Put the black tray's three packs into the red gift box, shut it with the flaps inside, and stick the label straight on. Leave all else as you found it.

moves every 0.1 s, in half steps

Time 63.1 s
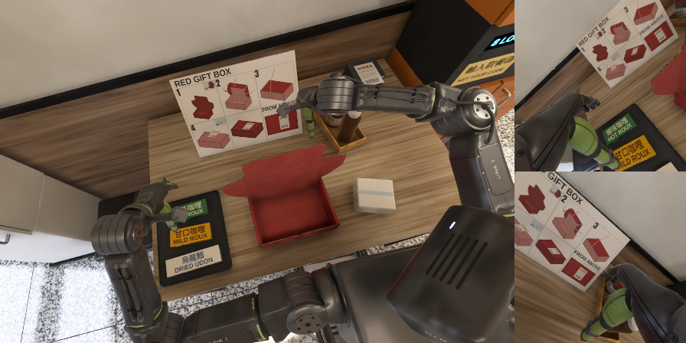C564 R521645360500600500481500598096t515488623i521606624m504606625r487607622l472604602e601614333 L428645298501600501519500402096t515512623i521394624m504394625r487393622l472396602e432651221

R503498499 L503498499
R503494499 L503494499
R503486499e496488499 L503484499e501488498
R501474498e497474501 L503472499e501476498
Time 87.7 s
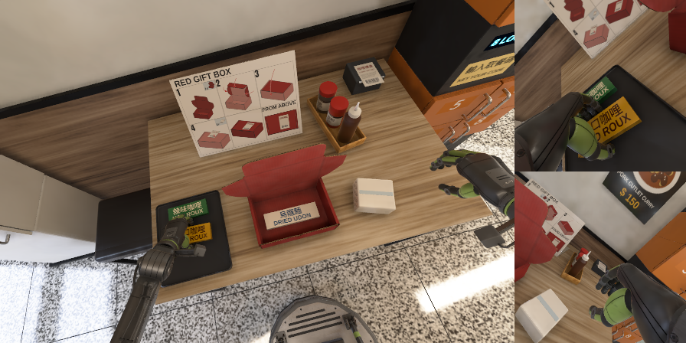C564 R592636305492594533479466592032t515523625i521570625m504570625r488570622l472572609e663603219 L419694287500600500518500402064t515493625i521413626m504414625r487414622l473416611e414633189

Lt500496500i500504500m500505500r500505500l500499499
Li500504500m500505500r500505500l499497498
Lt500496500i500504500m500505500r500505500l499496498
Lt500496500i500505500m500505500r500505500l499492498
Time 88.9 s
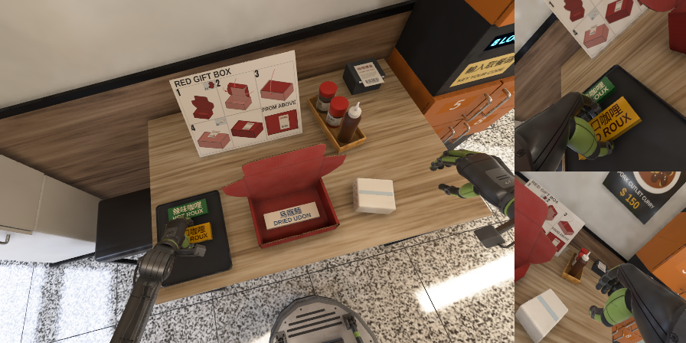C564 R592636305492594533479466592032t515523625i521570625m504570625r488570622l472572609e663603219 L420694287500600500518500402050t516487624i521422625m504422625r487423621l472411609e414633189

Lt500478496r500503500l500502500
hold
L501492498
L503472499
L508448496r501504499l500501500
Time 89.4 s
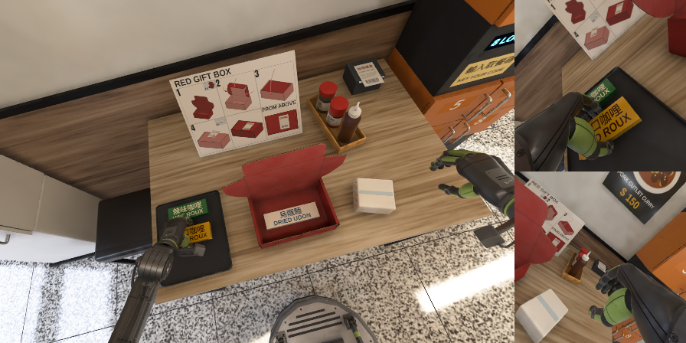C564 R592636305492594533479466592032t515523625i521570625m504570625r488570622l472572609e663603219 L420692287500600500518500402049t516487624i521422625m504422625r487423622l472413609e413632189

L536436486
L569436472
L592444463500498500500r500503500l500501500e493486493
L600452461e498492503
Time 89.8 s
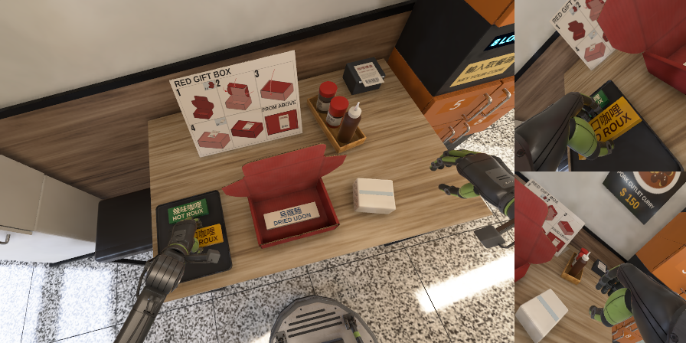C564 R592636305492594533479466592032t515523625i521570625m504570625r488570622l472572609e663602219 L433680282499600500519500402049t516487624i521422625m504422625r488423622l473414609e411628186

L608458464500498500500e504500515
L609460470500498500500
L612466488498498499500
L615474507498498499500t499478496r500504499l500501500
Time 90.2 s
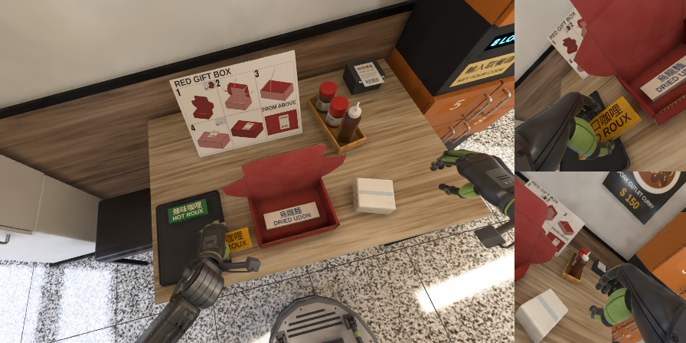C564 R592636305492594533479466592032t515523625i521570625m504570625r488570622l472572609e663603219 L460671277500600500521500402049t516487624i521422625m504422625r487423622l473415609e414630193

L615484529
L611492546
L609498556500498500500e580514592
L605500558e586506587
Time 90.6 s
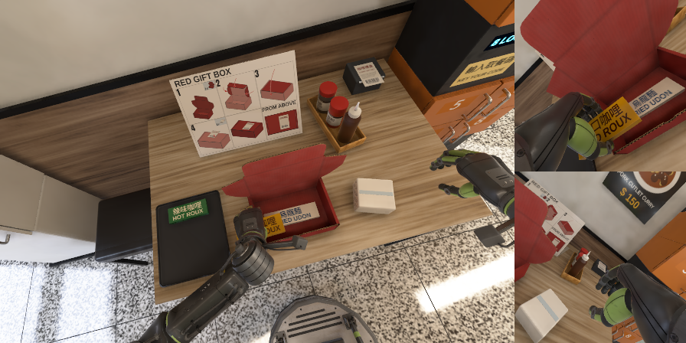C564 R592636305492594533479466592032t515523625i521570625m504570625r488570622l472572609e663603219 L484670288499600499522500403049t516487624i521422625m504422625r487423622l473416609e430635213

L603500559e590504577
L597500553e589502565
L579498543e576498548
L555498532e557496533
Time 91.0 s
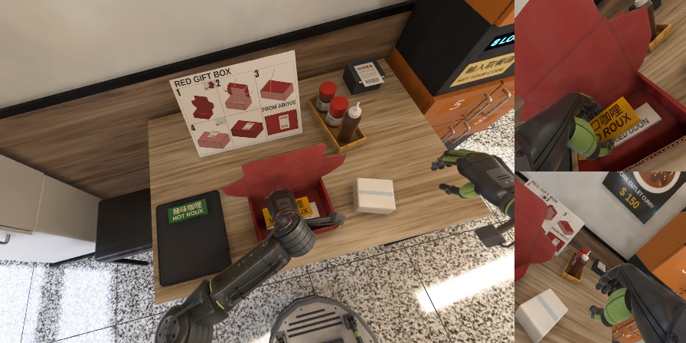C564 R593636305492594533479466592032t515523625i521570625m504570625r488570622l472572609e663603219 L502671299499600499522499403049t516487624i521422625m504422625r487423622l473416609e448635227

L529498517
hold
Lt498478496l500501500
hold
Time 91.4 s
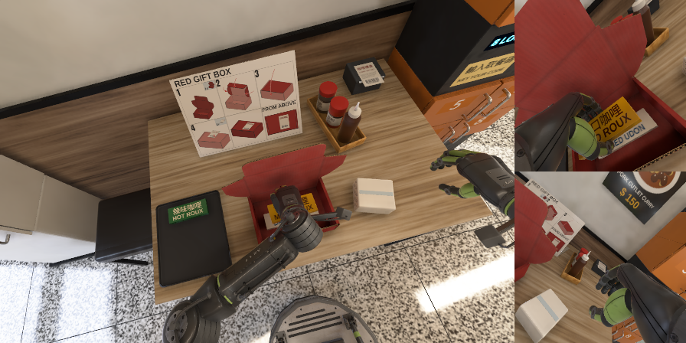C564 R592636305492594533479466592032t515523625i521570625m504570625r488570622l472572609e663603219 L506671301499600500522500403050t515487624i521422625m504422625r487423622l473417609e452635229

hold
hold
L498522499
L498548499
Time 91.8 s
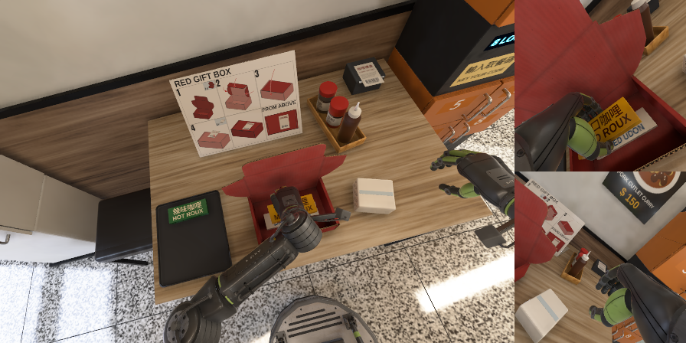C564 R592636305492594533479466592032t515523625i521570625m504570625r488570622l472572609e663603219 L506675301499600499522500403050t515487624i521422625m504422625r487423622l473417609e452636229

L498564499501498498500
L498566499
L499560497
L499542497t500483498i500509499m501506499r501503500l500501500
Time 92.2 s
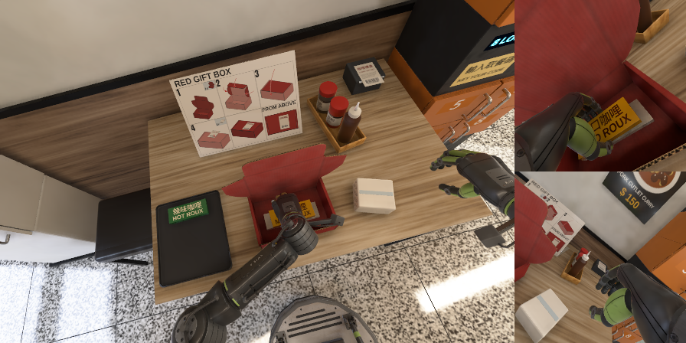C564 R592636305492594533479466592032t515523625i521570625m504570625r488570622l472572609e663603219 L505687301500600500523500403050t515487624i521422625m504422625r487423622l473417609e454642226

L498520499t500494500i500503500m500502500r500501500
Lt500501500i500499500m500499500r500499500l500499500
Lt500503500i500497500m500497500r500497500l500496500
Lt500504500i500495500m500495500r500495500l500495500
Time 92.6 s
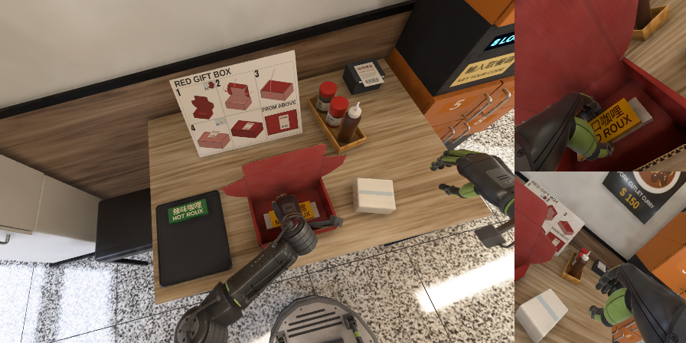C564 R592636305492594533479466592032t515523625i521570625m504570625r488570622l472572609e663603219 L505690302500600500523500403055t515490624i521420625m504420625r487421622l472415609e454644225

Lt500506500i500492500m500492500r500491500l500495500
Lt500503500i500494500
hold
Lm500499500
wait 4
L497498498
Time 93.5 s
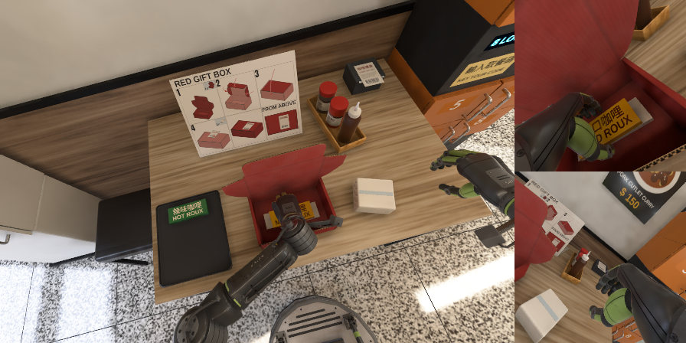C564 R592636305492594533479466592032t515523625i521570625m504570625r488570622l472572609e663603219 L505690302500600500523500403065t515494624i521413625m504413625r487412622l472411609e454644225

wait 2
L499498497
hold
L499494497l500499500
L499472497e496482509
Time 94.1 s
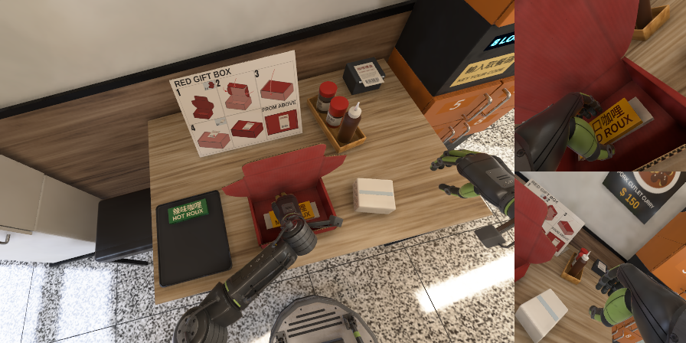C564 R592636305492594533479466592032t515523625i521570625m504570625r488570622l472572609e663603219 L505690301500600500523500403065t515494624i521413625m504413625r487412622l472411609e454644225

L497444498t500501500i500499500m500499500r500499500
L491420496
L479412488i500499500l500499500
L446430476i500499500m500499500
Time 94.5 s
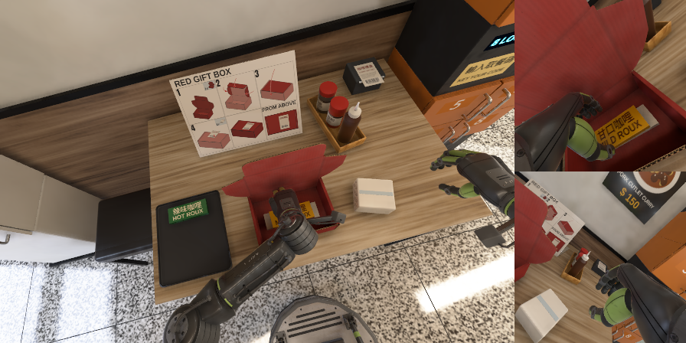C564 R592636305492594533479466592032t515523625i521570625m504570625r488570622l472572609e663603219 L503675301500600501523501403067t515494624i521412625m504412625r487412622l472410609e450637227

L413458461
L392480452e411486445
L386494450e410486433
L385498452e416488424
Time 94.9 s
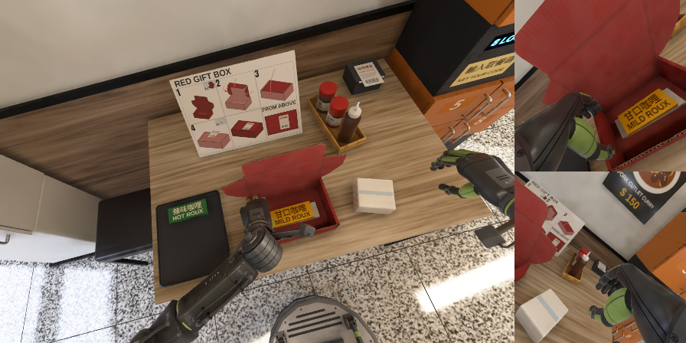C564 R592636305492594533479466592032t515523625i521570625m504570625r488570622l472572609e663603219 L485669293500600501523501403067t515494624i521412625m504412625r487412622l472410609e432634216

L386500458r500499500e425486421
L384502473499500502500e438482427
L379504494t500501500i500499500m500499500l500499500e450478438
L383506520
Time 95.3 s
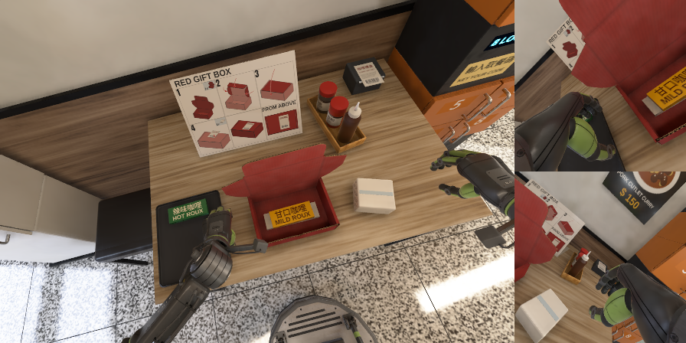C564 R592636305492594533479466592032t515523625i521570625m504570625r488570622l472572609e663603219 L457670285499600500523500403068t515495624i521412625m504412625r487411622l472409609e418630200

L386508541500498500500t500501500i500499500m500499500r500499500
L393508556
L396510562500498500500t500501500i500499500m500499500r500499500l500498499
L400510563
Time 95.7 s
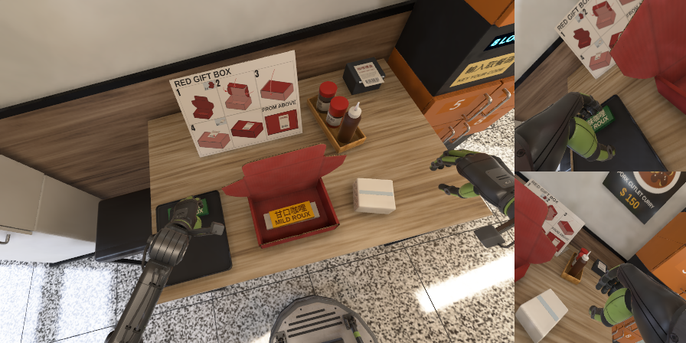C564 R592636305492594533479466592032t515523625i521570625m504570625r488570622l472572609e663603219 L433672296500600500524500403070t515495624i521411625m504411625r487410622l472410609e417628199

L407508560
L423506550
L444504537
L471502519
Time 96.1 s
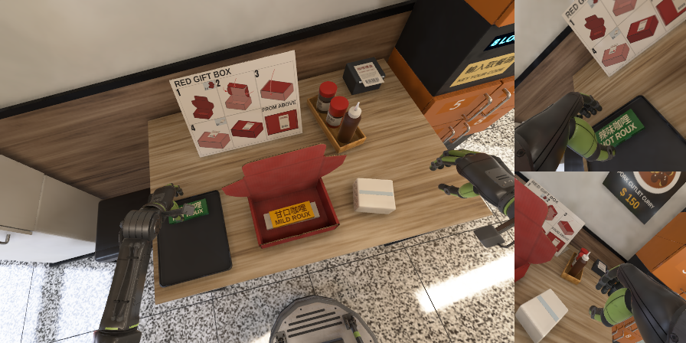C564 R592636305492594533479466592032t515523625i521570625m504570625r488570622l472572609e663603219 L416674307501600499524499403070t515496624i521410625m504410625r487410622l473411609e421627207

hold
hold
L501498498
hold
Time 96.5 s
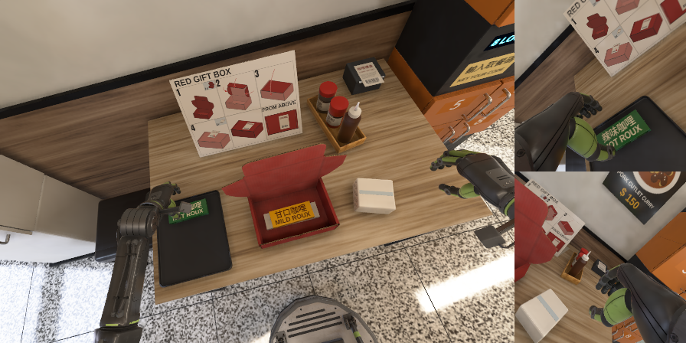C564 R592636305492594533479466592032t515523625i521570625m504570625r488570622l472572609e663603219 L414674308500600500524500403070t515496624i521410625m504410625r487410622l473411609e422627208

L501502498
L501526498
L502552497500498500500
L501568496
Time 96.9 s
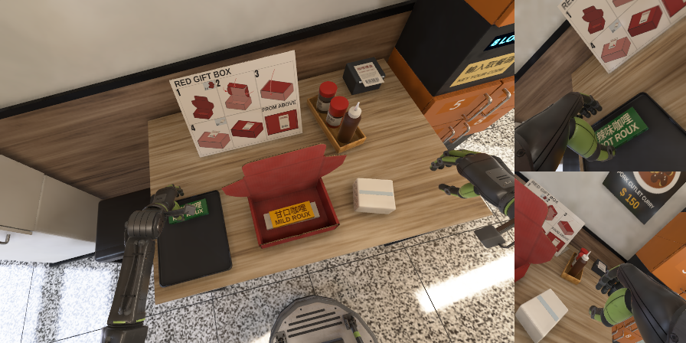C564 R592636305492594533479466592032t515523625i521570625m504570625r488570622l472572609e663603219 L415682308500600500525500403070t515496624i521410625m504410625r487410622l473411609e423629208

L501572496e512522503
L499562497
L499544497
L499522497
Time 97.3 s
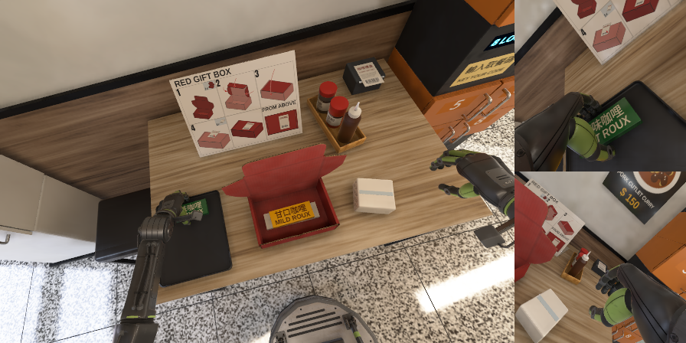C564 R592636305492594533479466592032t515523625i521570625m504570625r488570622l472572609e663603219 L414694307500600500525500403070t515496624i521410625m504410625r487410622l473411609e426634209

hold
hold
Lt500495500i500506500m500505500r500505500l500503500
Ll500503500
Li500505500m500505500l499502500
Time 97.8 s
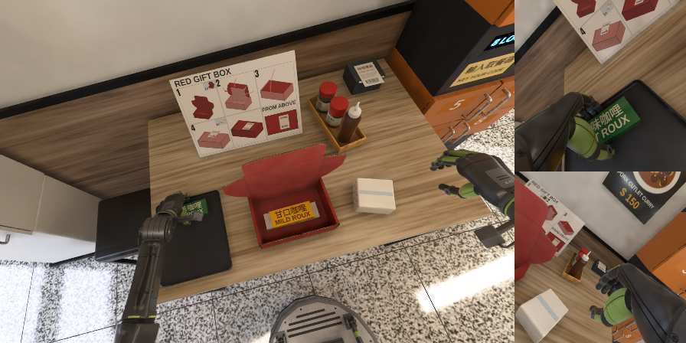C564 R592636305492594533479466592032t515523625i521570625m504570625r488570622l472572609e663603219 L414694307500600500525500403063t515492624i521415625m504414625r487414622l474416611e426634209

Lt500496500i500505500m500505500r500505500l499498499
Lt500496500i500505500m500505500r500505500l499497498
Lt500496500i500505500m500505500r500505500l499496498
Lt500496500i500505500m500505500r500505500l499492498
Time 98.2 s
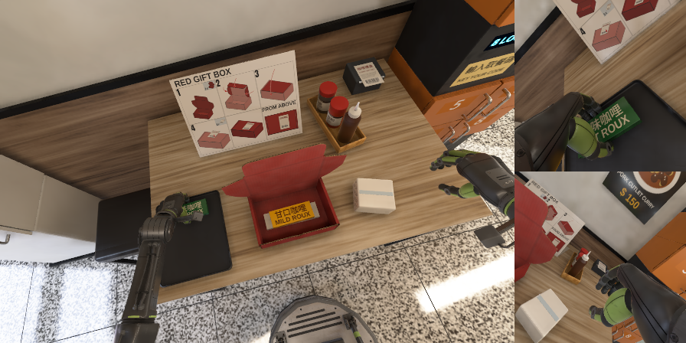C564 R592636305492594533479466592032t515523625i521570625m504570625r488570622l472572609e663603219 L414694307500600500525500403053t515489624i521420625m504420625r487419622l474418611e426634209

Lt500501500i500500501m500505500r500505500
Lt501493500i500503500m500501500r500505500
Lt501483498i500507499m500502499
Lt501475496i500511498m500503499r500503499
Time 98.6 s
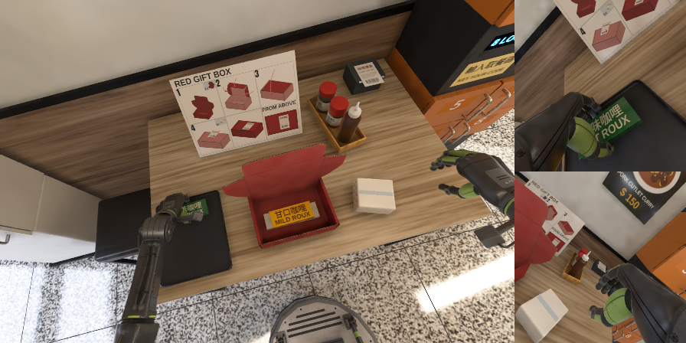C564 R592636305492594533479466592032t515523625i521570625m504570625r488570622l472572609e663603219 L414694307500600500525500403052t515489625i521422626m504422625r487423622l472410609e426634209

Lt501477496m500504499
Lt500477496i500513498m500507499l500501500
hold
hold
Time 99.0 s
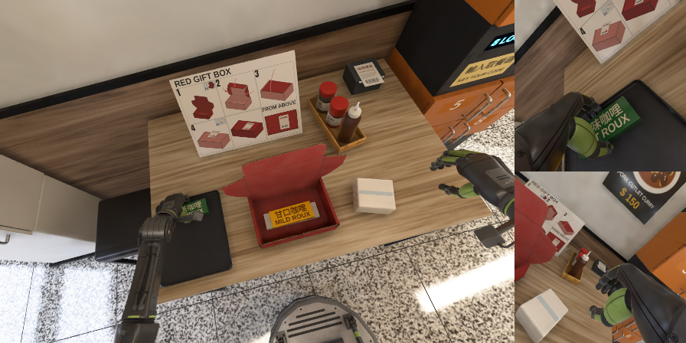C564 R592636305492594533479466592032t515523625i521570625m504570625r488570622l472572609e663603219 L414694307500600500525500403050t516486624i521422625m504422625r487422622l472411609e426634209

Ll500502500
L501498498
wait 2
L504472498l500501500
L510444492
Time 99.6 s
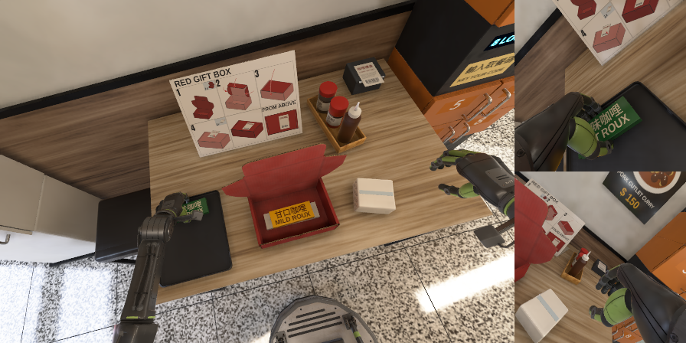C564 R592636305492594533479466592032t515523625i521570625m504570625r488570622l472572609e663603219 L415691307500600500525500403050t516486624i521422625m504422625r487422622l472414609e425634209

L534432477
L564438459t499477496r501503500l500501500
L586444447
L596450444
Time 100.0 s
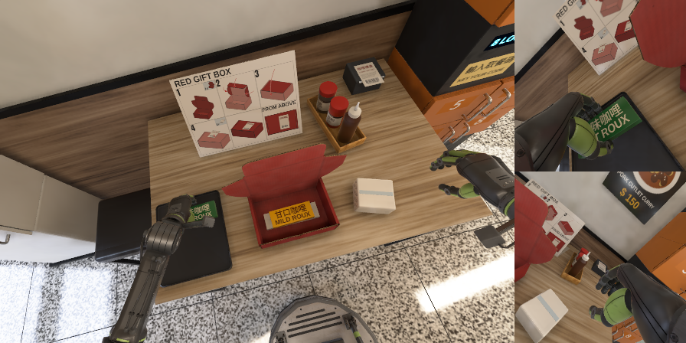C564 R592636305492594533479466592032t515523625i521570625m504570625r488570622l472572609e663603219 L427679300499600501525501403050t515486624i521422625m504422625r488422622l472415609e419631201

L602456445498502499500
L606460453m501507498l500501500
L612468466e513500521
L619476484500502500500e528506541
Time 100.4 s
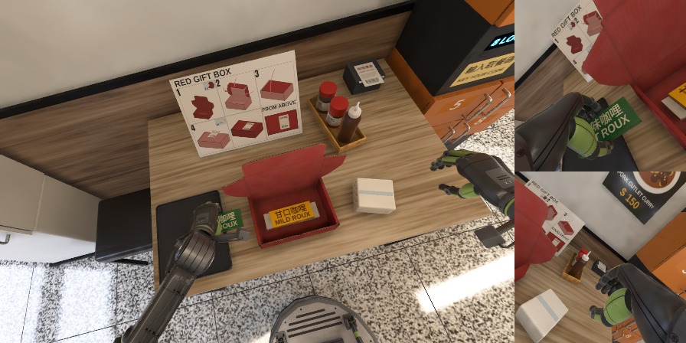C564 R592636305492594533479466592032t515523625i521570625m504570625r488570622l472572609e663603219 L453671291499600500524500403050t515486624i521422625m504422625r488422622l472416609e419631201

L623486503e546512560
L624496516498502499500t501477496l500501500e561516570
L624498523e572516572
L620498525e580512571
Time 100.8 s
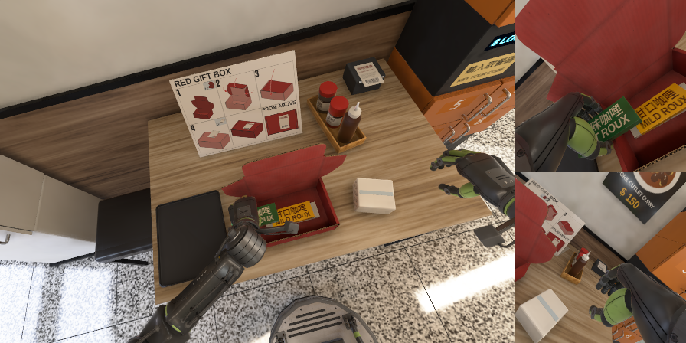C564 R592636305492594533479466592032t515523625i521570625m504570625r488570622l472572609e663603219 L481671295499600500523500403050t515486624i521422625m504422625r488422622l472417609e431634215

L618500526e585512564
L611500524e585506557
L591498518e572500543
L569498512e555498530
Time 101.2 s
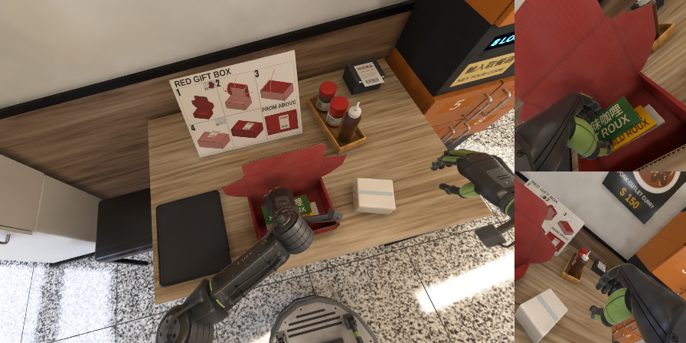C564 R593636305492594533479466592032t515523625i521570625m504570625r488570622l472572609e663602219 L503671301499600499523500403050t515486624i521422625m504422625r488422622l472417609e449635227

L534498506
hold
hold
hold
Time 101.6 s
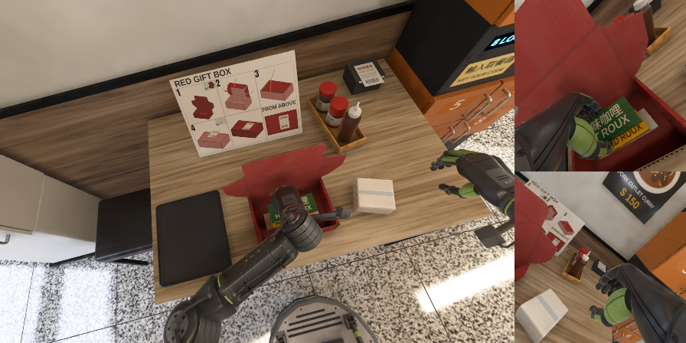C564 R592636305492594533479466592032t515523625i521570625m504570625r488570622l472572609e663602219 L505671301499600500523500403050t515486624i521422625m504422625r488422622l472417609e452635229

hold
hold
L501516498
L498536499
L497550498
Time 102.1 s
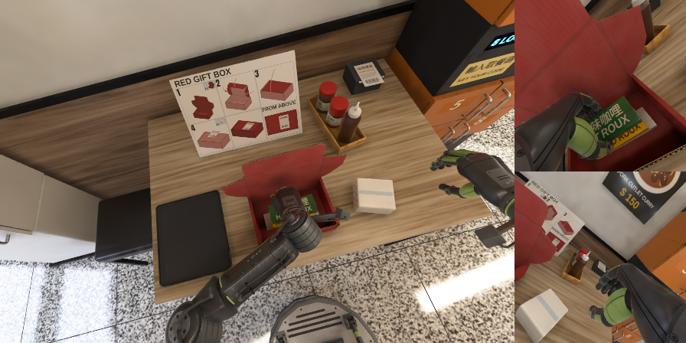C564 R592636305492594533479466592032t515523625i521570625m504570625r488570622l472572609e663602219 L506674301499600500523500403050t515486624i521422625m504422625r488422622l472417609e453637228

L497552498
L499542497
L499532497t501483498i499509499m500505499r500503499l500501500
L499516497t500494500i500503500m500502500r500501500
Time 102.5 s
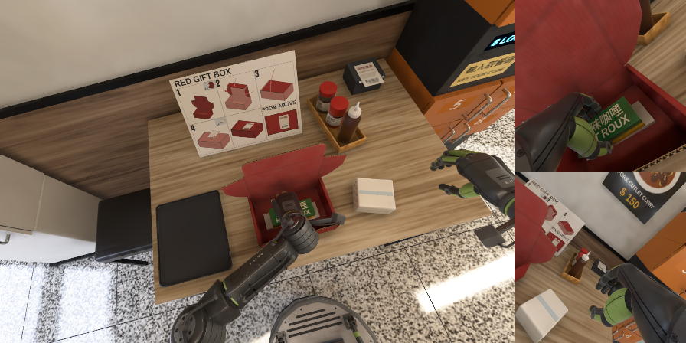C564 R592636305492594533479466592032t515523625i521570625m504570625r488570622l472572609e663602219 L505685301499600500523500403050t515487624i521422625m504422625r488422622l472417609e454641226

Lt500501500i500499500m500499500r500499500l500499500
Lt500503500i500497500m500497500r500496500l500496500
Lt500504500i500495500m500495500r500494500l500495500
Lt500506500i500492500m500492500r500492500l500495500
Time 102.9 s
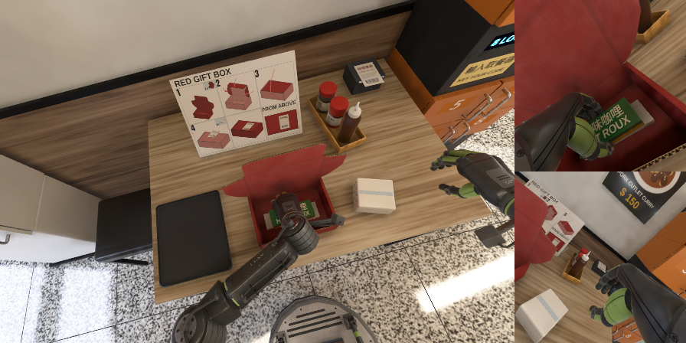C564 R592636305492594533479466592032t515523625i521570625m504570625r488570622l472572609e663602219 L505686301499600500523500403056t515490625i521419626m504419625r488418622l472414609e454642226

Lt500504500i500494500m500494500
Lt500502500i500497500m500497500
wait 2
Lt500499500
hold
L497498498
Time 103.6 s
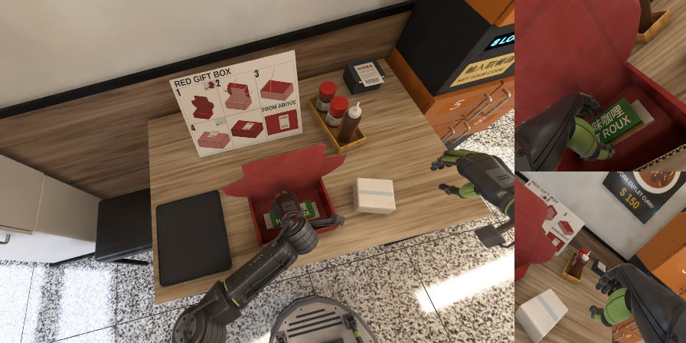C564 R592636305492594533479466592032t515523625i521570625m504570625r488570622l472572609e663602219 L505686301499600500523500403065t515493625i521413626m504413625r488413622l472411609e454642226

hold
hold
hold
L501472498
L501442498
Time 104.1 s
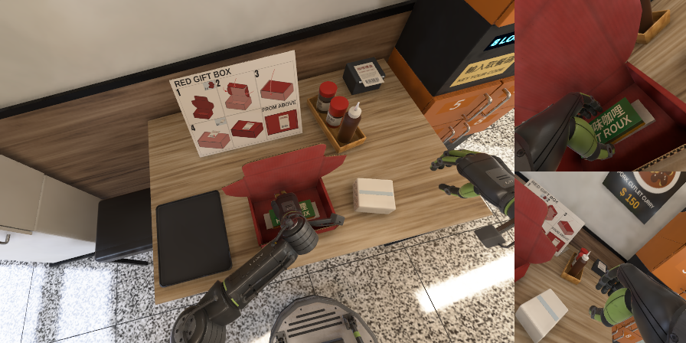C564 R592636305492594533479466592032t515523625i521570625m504570625r488570622l472572609e663602219 L505686301499600499523500403065t515493625i521413626m504413625r488413622l472411609e454641226

L493418496502500497500t500495500i500502500m500501500e484464513
R494496498 L479410491502500494500t500498500i500503500m500502500r500502500l500502500
R476486503 L450418478505500489500t500494500m500502500
R452474511 L420434465508498481500t500498500i500503500m500504500r500504500l500503500
